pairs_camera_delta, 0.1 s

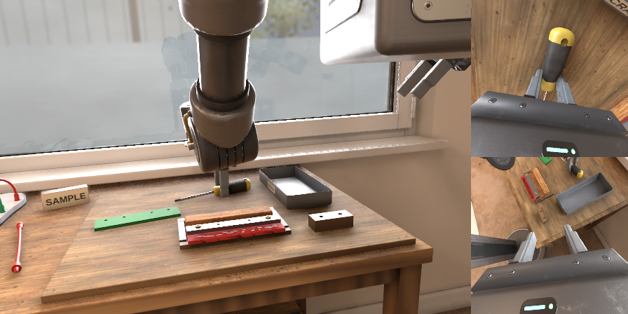R 334 -127 643, -61 76 23, 7 -23 97, 56. L -35 87 883, 5 97 23, 37 19 -91, 28. Camera 1048, -5 -97 -23

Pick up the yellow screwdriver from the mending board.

R: position x=-1 y=+0 z=+1 rotation rx=-0.1 ry=+0.0 rz=-0.1 | L: position x=-1 y=-23 z=-5 rotation rx=+0.2 ry=-0.1 rz=+0.4 grip=-27
